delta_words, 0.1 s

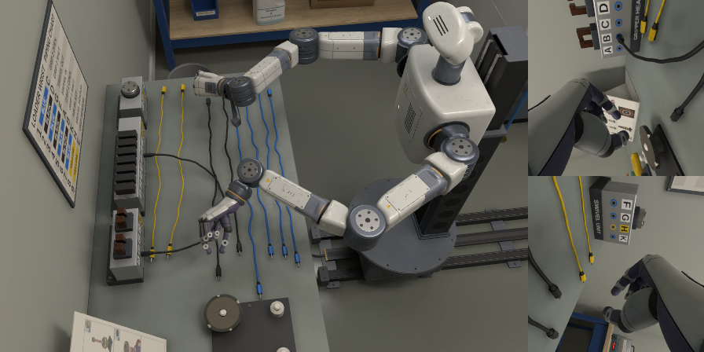R -212 1212 1207, -14 55 83, -99 -9 -11, 9, tips 15 30 124, 15 64 125, 7 43 74, -10 40 66, -21 39 60. L -147 1211 605, 4 54 -84, 99 9 11, 9, tips 15 -30 124, 15 -64 125, 7 -44 74, -10 -40 66, -21 -39 59. Base. Camera 1322, -1 82 57, 100 2 0

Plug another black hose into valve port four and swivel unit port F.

R down 15 near 1 open 1t500500500i500500500m500500499r500500500l500500500 L down 15 away 1 open 1t500500500i499500500m500500500r500500500l500500500 B500500500
